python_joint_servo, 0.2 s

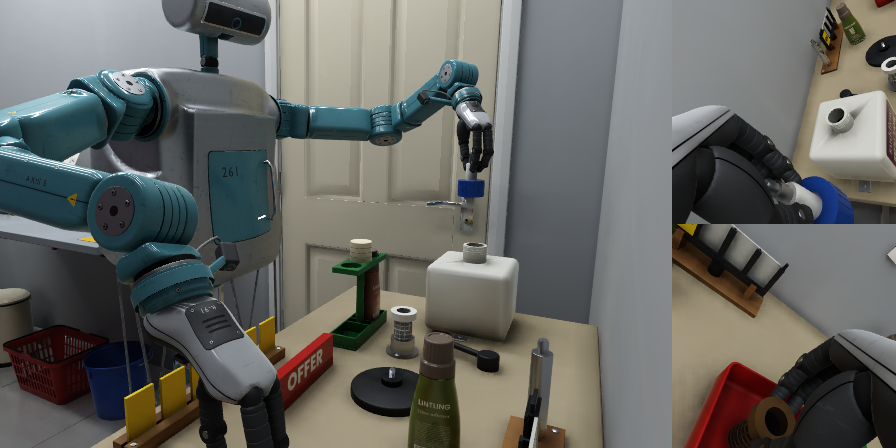R joints 51 69 -52 76 62 -48 25, 536 -541 72, -1 0 -100, 96 -26 0, 33, tips 16 21 125, 21 69 125, 4 68 125. L joints 88 43 -62 83 89 -76 -11, 569 209 285, 0 0 -100, -67 74 0, 15, tips 15 -29 124, 20 -60 126, 4 -58 125. Torso joints 369. Base. Camera 759 -811 333, -44 88 -17, 89 45 1
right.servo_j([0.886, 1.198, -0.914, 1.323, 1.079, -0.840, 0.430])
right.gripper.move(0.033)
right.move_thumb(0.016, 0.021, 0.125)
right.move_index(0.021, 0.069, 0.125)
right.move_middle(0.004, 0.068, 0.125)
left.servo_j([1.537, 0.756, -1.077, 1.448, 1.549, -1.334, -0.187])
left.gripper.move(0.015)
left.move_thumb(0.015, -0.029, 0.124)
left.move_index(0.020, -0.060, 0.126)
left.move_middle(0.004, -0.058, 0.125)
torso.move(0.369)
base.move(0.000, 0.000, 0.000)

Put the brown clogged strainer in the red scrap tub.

right.servo_j([0.886, 1.199, -0.913, 1.324, 1.080, -0.841, 0.431])
right.gripper.move(0.019)
right.move_thumb(0.015, 0.021, 0.125)
right.move_index(0.021, 0.068, 0.125)
right.move_middle(0.004, 0.067, 0.125)
left.gripper.move(0.000)
left.move_thumb(0.017, -0.052, 0.116)
left.move_index(0.020, -0.043, 0.119)
left.move_middle(0.005, -0.052, 0.122)
